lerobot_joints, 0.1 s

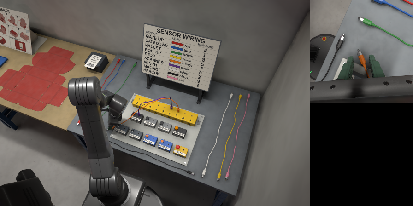R joints -23 37 104 35 45 61, 392 181 876, -17 37 -91, 90 43 0, 35. Torso joints 463. Base. Camera -119 -367 2116, 49 24 -84, 34 -94 -6
{"j1.pos": -23.0, "j2.pos": 37.3, "j3.pos": 103.9, "j4.pos": 34.6, "j5.pos": 45.3, "j6.pos": 61.3, "grip.pos": 32, "t1.pos": 462.9, "forward.pos": 0.0, "left.pos": 0.0, "turn_left.pos": 0.0}

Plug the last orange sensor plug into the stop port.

{"j1.pos": -23.2, "j2.pos": 38.3, "j3.pos": 103.8, "j4.pos": 35.1, "j5.pos": 44.6, "j6.pos": 60.8, "grip.pos": 25, "t1.pos": 462.9, "forward.pos": 0.0, "left.pos": 0.0, "turn_left.pos": 0.0}
